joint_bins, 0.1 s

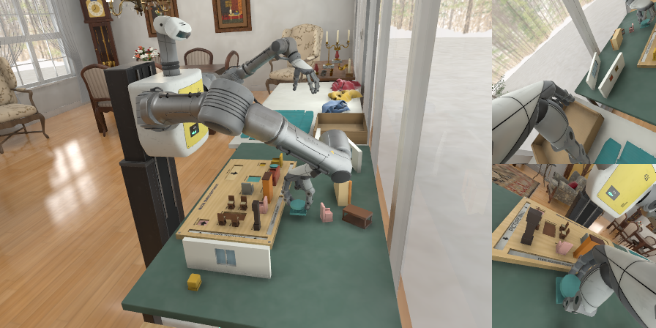R joints 92 57 -118 84 -36 76 46, 534 -229 50, 0 0 -100, -89 46 0, 42, tips 14 20 134, 26 78 136, 6 79 135, -11 43 66. L joints -6 81 34 115 99 -83 -8, 474 540 236, 0 0 -100, -87 50 0, 104, tips 9 10 133, 25 -112 135, 7 -113 135, -11 -113 131. Torso joints 638. Base. Camera 645 -1125 596, -26 87 -41, 96 25 -8

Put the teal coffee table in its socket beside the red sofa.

135 132 131 138 129 128 138 66 128 128 128 128 128 128 128 128 128 128 128 128 128 128 128 128 128 128 128 255 128 128 128 128 128 128 128 128 128 128 128 128 128 128 128 128
